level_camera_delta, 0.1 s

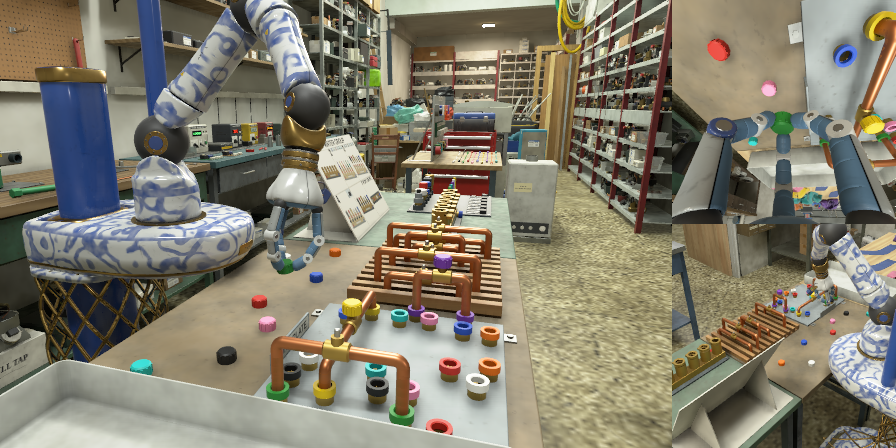R -82 244 725, -14 96 -23, 52 -12 -85, 21, tips 0 -19 146, 14 9 145, -17 9 146. Base. Camera 338, 0 24 97, 100 1 0

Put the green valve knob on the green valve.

R517490449498482499485t500514494i484490491m516491491 B500500500
